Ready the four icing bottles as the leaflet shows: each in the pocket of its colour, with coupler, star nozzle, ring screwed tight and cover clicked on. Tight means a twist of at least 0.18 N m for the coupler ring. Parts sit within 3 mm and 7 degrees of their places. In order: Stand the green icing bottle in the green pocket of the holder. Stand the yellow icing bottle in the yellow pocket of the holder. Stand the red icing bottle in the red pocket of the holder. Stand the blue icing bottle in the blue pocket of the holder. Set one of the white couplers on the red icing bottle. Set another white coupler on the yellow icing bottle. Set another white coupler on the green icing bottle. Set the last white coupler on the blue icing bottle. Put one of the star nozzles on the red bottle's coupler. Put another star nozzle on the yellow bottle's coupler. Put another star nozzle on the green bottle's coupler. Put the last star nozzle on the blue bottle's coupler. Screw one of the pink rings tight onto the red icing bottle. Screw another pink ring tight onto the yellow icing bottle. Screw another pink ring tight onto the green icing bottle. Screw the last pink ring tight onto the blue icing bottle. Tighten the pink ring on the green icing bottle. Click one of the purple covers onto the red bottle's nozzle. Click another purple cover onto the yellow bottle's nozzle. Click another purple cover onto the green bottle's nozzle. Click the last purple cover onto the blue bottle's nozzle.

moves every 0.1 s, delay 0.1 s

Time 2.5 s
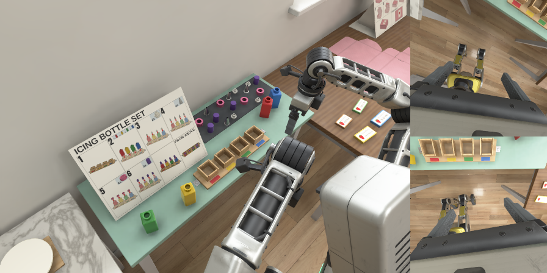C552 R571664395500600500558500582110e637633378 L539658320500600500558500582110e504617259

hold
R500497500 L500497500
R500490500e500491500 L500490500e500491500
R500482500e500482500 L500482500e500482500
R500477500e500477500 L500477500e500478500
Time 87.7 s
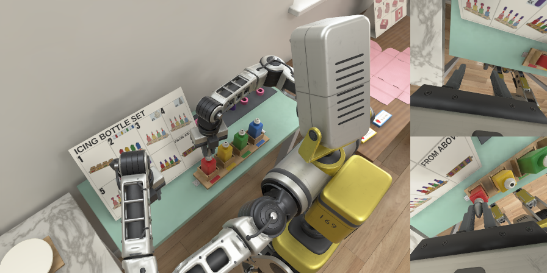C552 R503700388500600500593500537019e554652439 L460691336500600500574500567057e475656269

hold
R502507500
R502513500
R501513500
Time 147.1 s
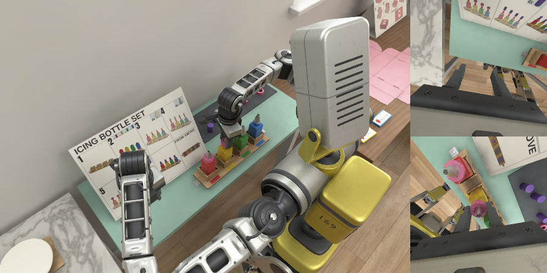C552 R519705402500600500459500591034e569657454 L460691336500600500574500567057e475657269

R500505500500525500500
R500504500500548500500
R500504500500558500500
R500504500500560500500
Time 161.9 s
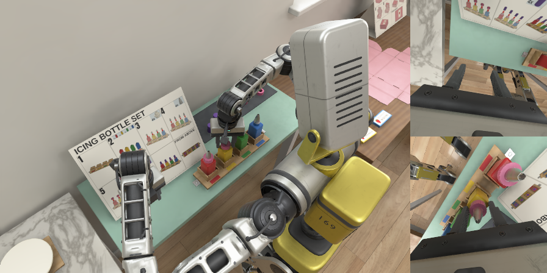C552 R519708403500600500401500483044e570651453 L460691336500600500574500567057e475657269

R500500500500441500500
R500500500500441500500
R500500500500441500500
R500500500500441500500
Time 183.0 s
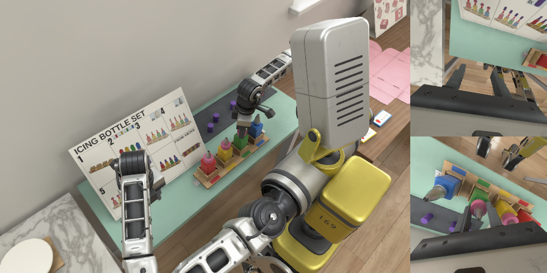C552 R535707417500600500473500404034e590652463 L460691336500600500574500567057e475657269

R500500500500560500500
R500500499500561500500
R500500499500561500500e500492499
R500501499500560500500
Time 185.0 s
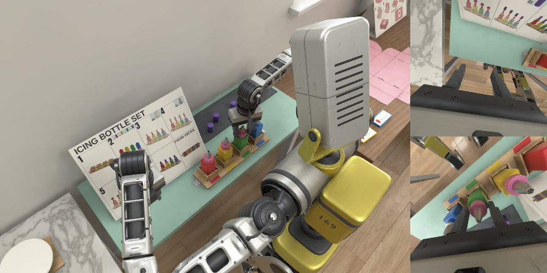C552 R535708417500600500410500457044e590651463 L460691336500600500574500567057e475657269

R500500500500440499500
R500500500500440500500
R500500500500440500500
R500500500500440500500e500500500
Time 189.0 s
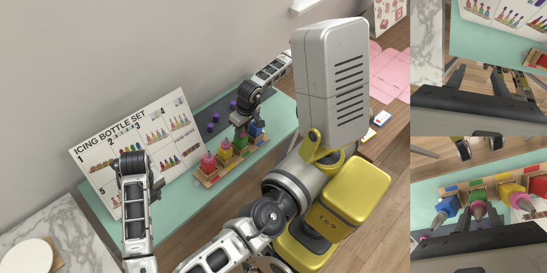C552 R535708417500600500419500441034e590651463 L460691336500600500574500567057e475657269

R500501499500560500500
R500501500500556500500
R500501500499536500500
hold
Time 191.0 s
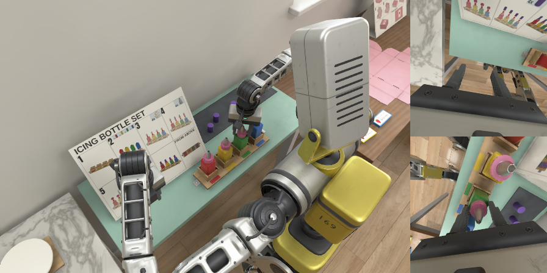C552 R535709417500600500400500505044e590651463 L460691336500600500574500567057e475657269

R500500500500441500500
R500500500500441500500
R500500500500441500500e500501500
R500500500500442500500
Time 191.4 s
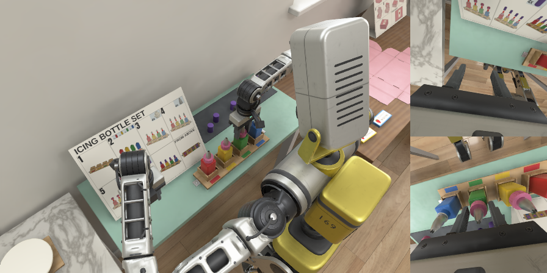C552 R535709417500600500432500426044e590653464 L460691336500600500574500567057e475657269

R500500500500442500500
R500500500500441500500
R500500500500441500500
R500500500500441500500
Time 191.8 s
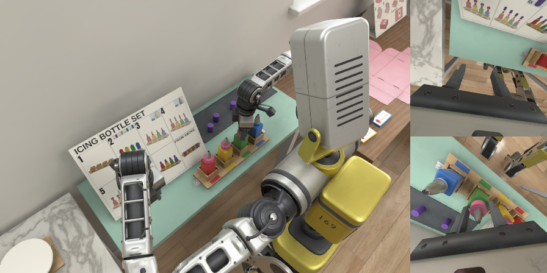C552 R535709417500600500513500401044e590654464 L460691336500600500574500567057e475657269

R500500500500441500500e500501500
R500500500500441500500
R500500500500441500500
R500500500500441500500
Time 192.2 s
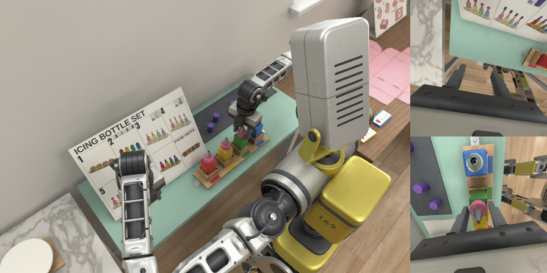C552 R535709417500600500585500447044e590656464 L460691336500600500574500567057e475657269

R500500500500441499500
R500500500500441500500e500501500
R500500500500442500500
R500500500500442500500
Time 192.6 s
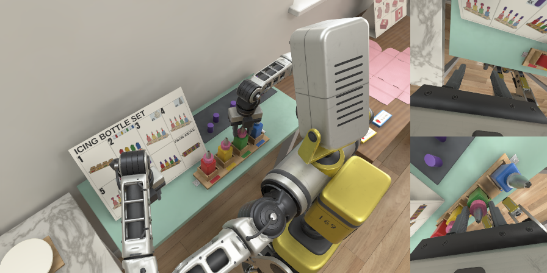C552 R535709416500600500595500532044e589657464 L460690336500600500574500567057e475657269

R500500500500441500500
R500500500500442500485
R500500500500461500500
R500500500500484500500
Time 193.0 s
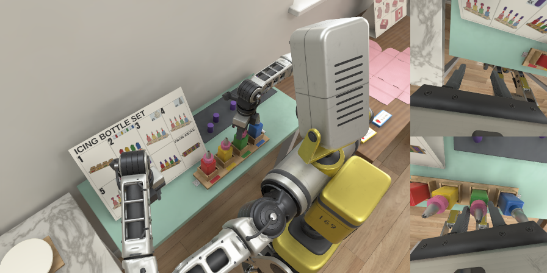C552 R535709417500600500537500593034e589658464 L460691336500600500574500567057e475657269

hold
R500500500500500500493
R500500500500501500504
hold
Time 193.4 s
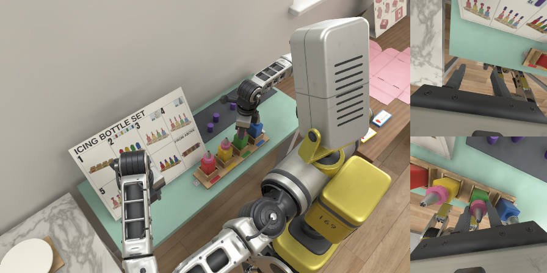C552 R535709417500600500524500597034e589659464 L460691336500600500574500567057e475657269

hold
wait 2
R500500500500523500500e499496499
R500500500500547500500
R500500500500556500500
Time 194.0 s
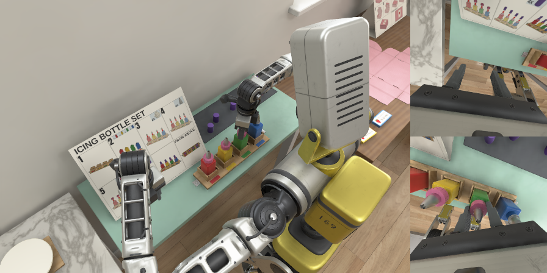C552 R535709417500600500537500593034e589658464 L460691336500600500574500567057e475657269

R500500500500557500500
R500500500500557500500
R500500500500557500500e499495499
R500500500500557500500
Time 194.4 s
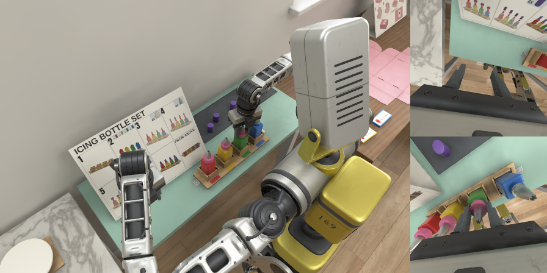C552 R535709417500600500594500534034e590658464 L460691336500600500574500567057e475657269

R500501500500557500500
R500501500500557500500
R500501500500557500500
R500501500500557500500e499495499
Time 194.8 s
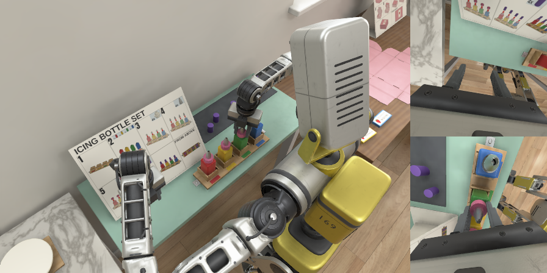C552 R535709417500600500588500452034e589656464 L460691336500600500574500567057e475657269

R500501500500557500500
R501501500500557500500
R501501500500558500500
R501501499500557500500
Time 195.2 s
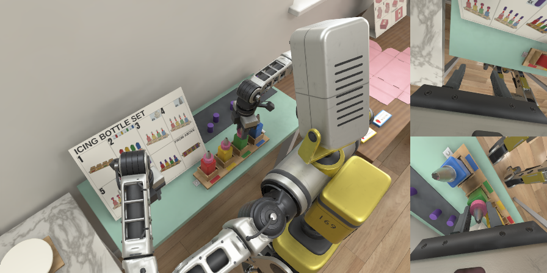C552 R535709417500600500522500402034e589655464 L460691336500600500574500567057e475657269

R500501499500557500500e500496500
R500501499500557500500
R500501500499557500500
R500501500499557500500
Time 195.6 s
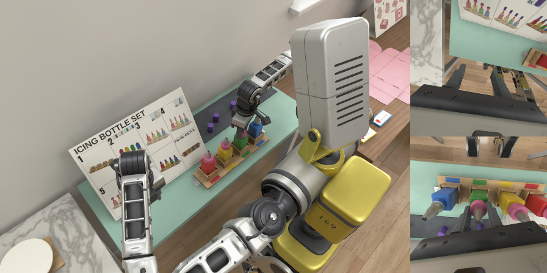C552 R535709417500600501441500419034e589653464 L460691336500600500574500567057e475657269

R500501499500556500500e499495499
R500501499500551500500
R500501500500545500500
R500501500500536500500
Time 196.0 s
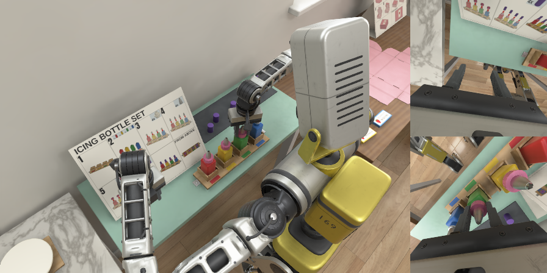C552 R535709416500600500401500486034e590652463 L460691336500600500574500567057e475657269

R500500500500526500500
R500500500500518500500
R500500501500512500500
R500500501500508500500
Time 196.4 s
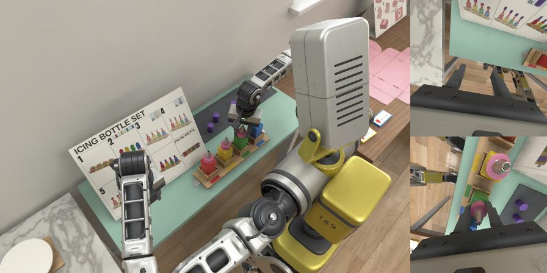C552 R535709416500600500404500527035e590651463 L460691336500600500574500567057e475657269

R501500501500506500500
hold
hold
R500500500500501500513
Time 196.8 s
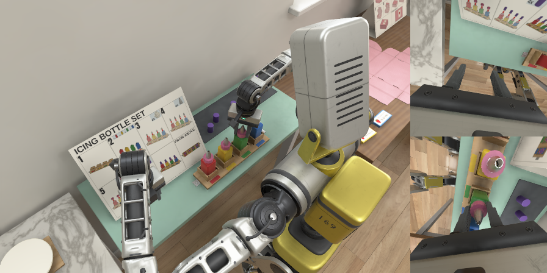C552 R535709416500600500406500534034e590651463 L460691336500600500574500567057e475657269

hold
hold
R500500500
R500498500
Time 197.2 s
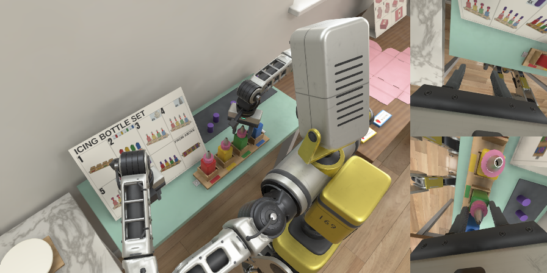C552 R535709416500600500406500535047e590651463 L460691336500600500574500567057e475657269

R500490500
R500481502500499500500
R502475511500495500500
R503475522500489500500
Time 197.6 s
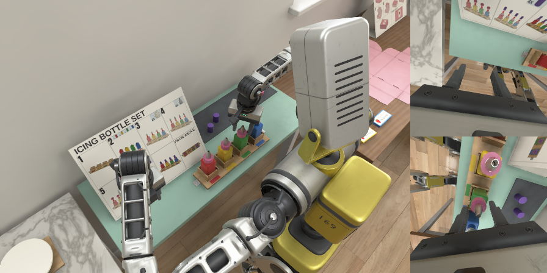C552 R535704417500600500406500533047e590649463 L460691336500600500574500567057e475657269

R505486538500476500500
R507501549500463500500
R508510554500458500500e531510506
R509512555501457500500
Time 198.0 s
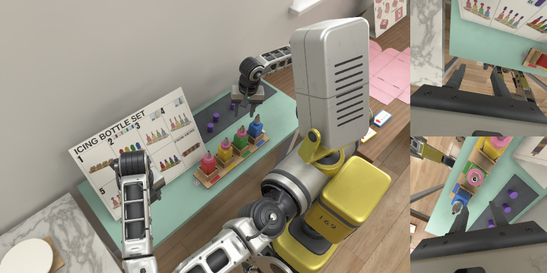C552 R537700435500600499400499493047e601650466 L460691336500600500574500567057e475657269

R510512554501457500500
R513512553500456500500
R517512552500456500500
R520512551501457500503
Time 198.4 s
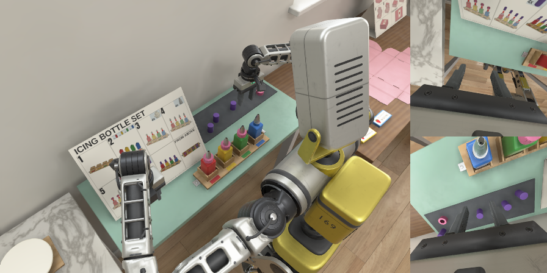C552 R542705458500600499424499435047e612654467 L460691336500600500574500567057e475657269

R524512549501457500500
R526512548501457500500
R528512546501456500500
R529514545500457500500
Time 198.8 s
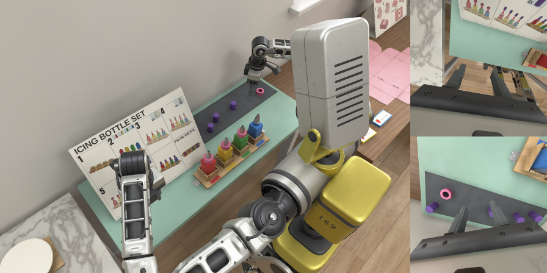C552 R552710479500600500478500402050e622658467 L460690336500600500574500567057e475657269

R529517543500461500500
R526521539501466500500e511504499
R518523527501479500500e506503499
R510521515
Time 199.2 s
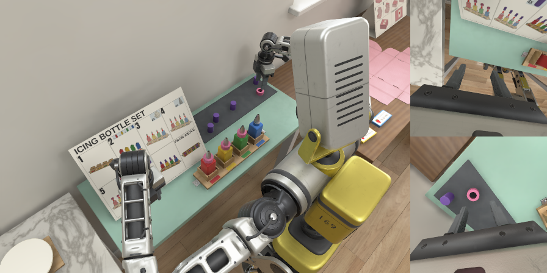C552 R564718497500600500531500405050e628661466 L460690336499600500574500567057e475657269

R504513506500499500500
hold
hold
hold
hold
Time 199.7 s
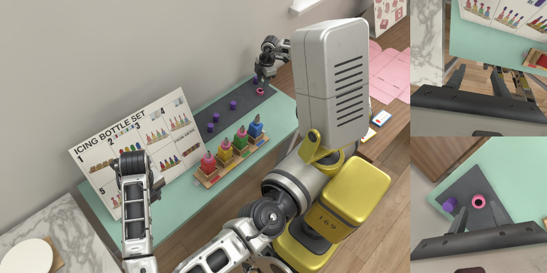C552 R565723500500600500533500406050e629662466 L460691336500600500574500567057e475657269

R499508500
R499516500
R499521500
R499520500
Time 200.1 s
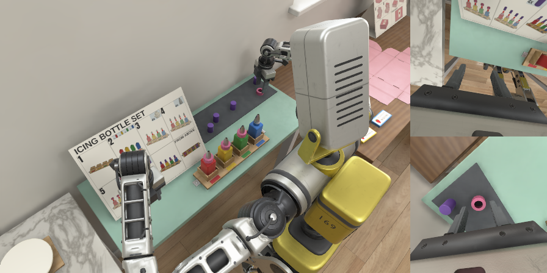C552 R565727500500600500533500406050e628663466 L460691336500600500574500567057e475657269

R500516500
R500510500500500500460
R500505500500500500460
R500502500500500501465
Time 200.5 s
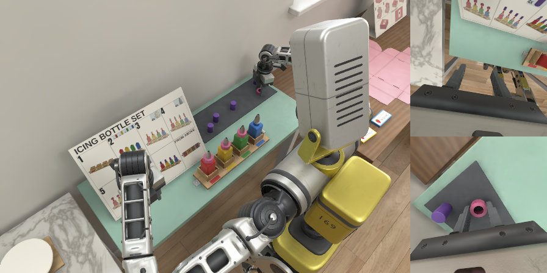C552 R565733500500600500533500406034e627665466 L460690336500600500574500567057e475657269

hold
R500500500500500500500
R499493498
R498483494500497500500
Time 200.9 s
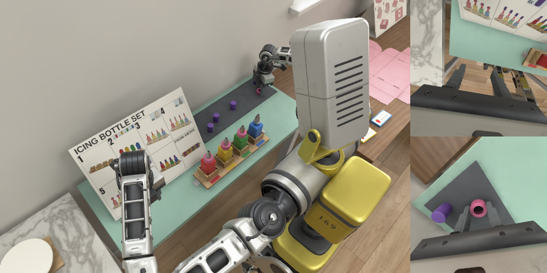C552 R565733499500600500533500406034e628665466 L460691336500600500574500567057e475657269

R496474482500480500500
R494472470500461500500
R492473462500449500500
R491474459499445500500
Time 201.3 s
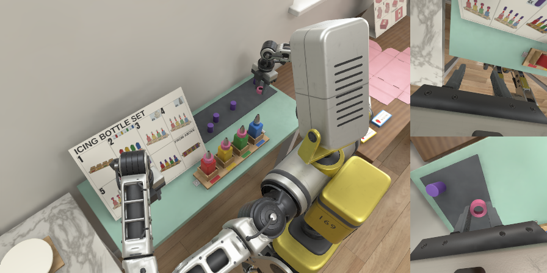C552 R563722490500600501567501426034e630663465 L460691336500600500574500567057e475657269

R490475457499443499500e500490499
R490475457500442500500e499489500
R491476457500442500500
R491477458499443499500
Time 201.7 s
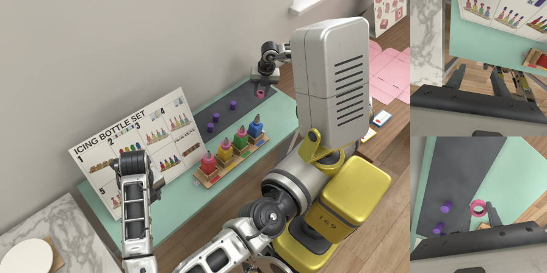C552 R559711472499600501600501502034e631659465 L460691336500600500574500567057e475657269

R490476457499443499500
R490476457499443500500
R491476457500443500500e482487502
R490477458500443500500
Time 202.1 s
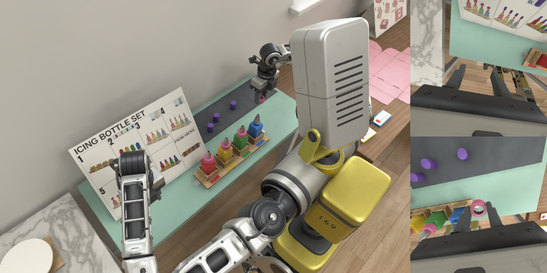C552 R555701453499600500564500577034e627656466 L460691336500600500574500567057e475657269

R490479457500443499500
R491483458499447499500
R493494467499466500500
R495505478499486500500
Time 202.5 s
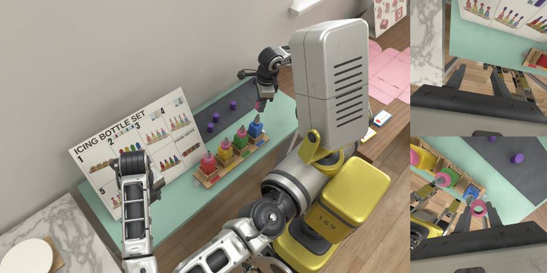C552 R551693435500600500489500599034e616651467 L460690336500600500574500567057e475657269

R497506489
R499502496
R500500499500500501500
hold
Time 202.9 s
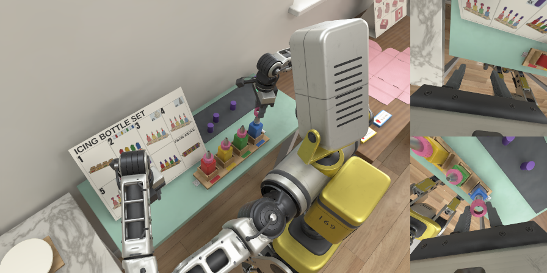C552 R550694431500600500483500599034e612651467 L460691336500600500574500567057e475657269

hold
R500508501
R500516501
R500519501
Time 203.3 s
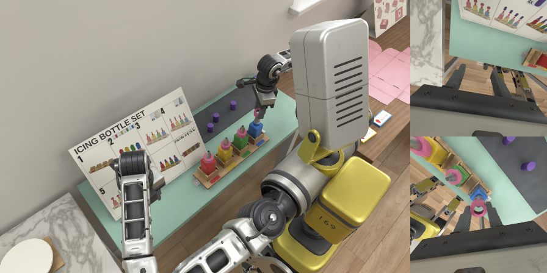C552 R550697431500600500483500599034e612652467 L460691336500600500574500567057e475657269

R500518500
R500517500e500505500
R500515500e501502500
R500513500e500504500
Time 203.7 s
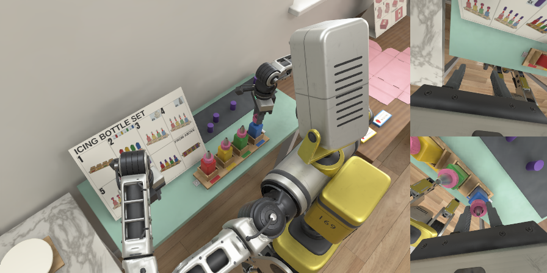C552 R550704431500600500483500599034e613656467 L460690336500600500574500567057e475657269

R500509500500504500500
R500505500500525500500
R500505500500547500500
R500505500500558500500
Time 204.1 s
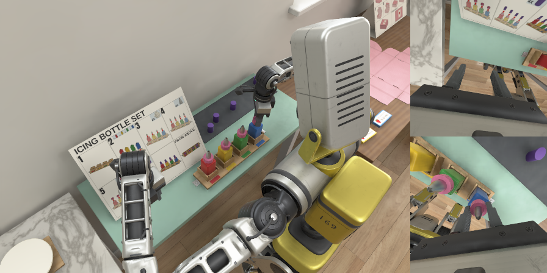C552 R550707431499600500508500600034e613656467 L460691336499600500574500567057e475657269

R500505500500561500500e500498500
R500505500499561500500e500496499
R500505500499561500500
R500505500500561500500
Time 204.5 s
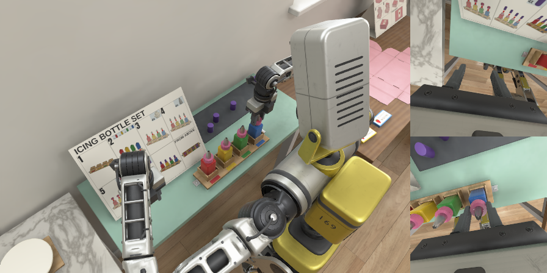C552 R550707431500600500582500557034e613655467 L460691336500600500574500567057e475657269

R500505500500561500500
R500505501500561500500
R500505501500561500500e500499500
R500505500500560500500e500498500
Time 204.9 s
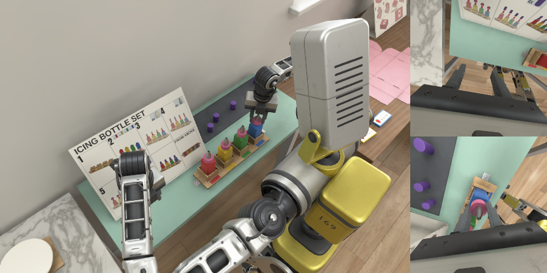C552 R550707431500600500596500471034e612655467 L460690336499600500574500567057e475657269

R500505500500560500500e500498500
R500505501500561500500e501498500
R500505501500561500500e501500500
R500505500500561500500e501499500
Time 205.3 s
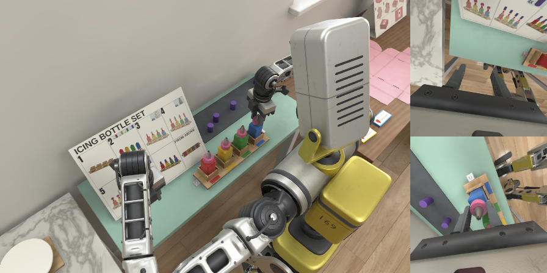C552 R550707431500600500537500407034e612653467 L460691336499600500574500567057e475657269

R500505500500561500500
R501505500500561500500
R501505500500561500500
R501505500500561500500
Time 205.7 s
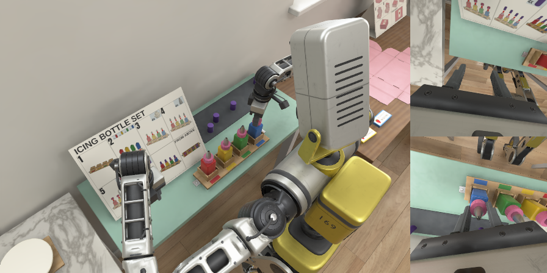C552 R550707431500600500450500413034e613653467 L460691336500600500574500567057e475657269

R500505500500561500500e501497500
R500505500500561500500e499495499
R500505500500561499500
R500505500500561500500
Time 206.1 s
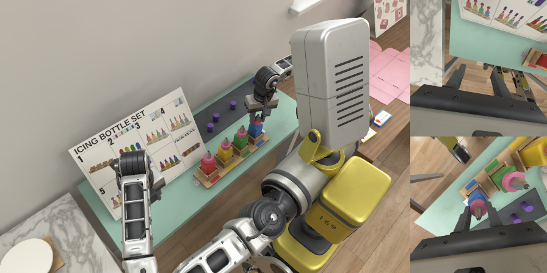C552 R550707431500600500401500485034e613651467 L460690336499600500574500567057e475657269

R500505500500556500500
R500505500500536500500
hold
R500505500
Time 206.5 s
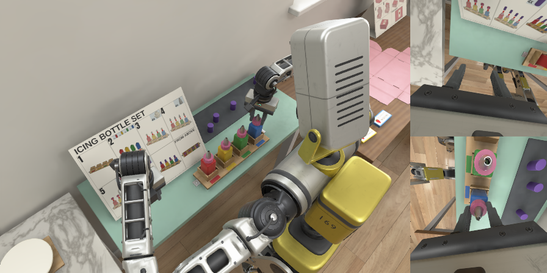C552 R550707431500600500412499548034e613651467 L460690336499600500574500567057e475657269

hold
R500505500500500500510
R500503500
R500501500500496500500
R500497500500476500500
